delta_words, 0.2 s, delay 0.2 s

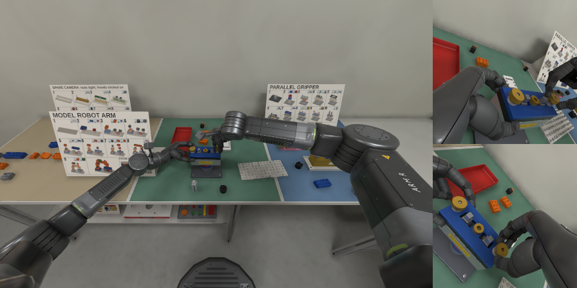R 9 478 452, 0 100 0, -30 0 96, 17, tips 15 29 124, 25 60 126, 6 61 125, -10 40 62, -21 40 56. L -104 517 453, 94 34 -1, -1 0 -100, 53, tips 15 -13 124, 24 -81 125, 6 -81 125, -10 -42 56, -22 -42 51. Base. Head 0 45. Camera 1470, 0 71 71, 100 0 0

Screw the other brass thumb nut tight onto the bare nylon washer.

R right 0 cw 43 close 15t501515496i498490497m500494498r500501495l500501497 L left 1 tipaway 0 close 15t501485498i499507499m500507499r500500500l501501501 B500500500 E500500
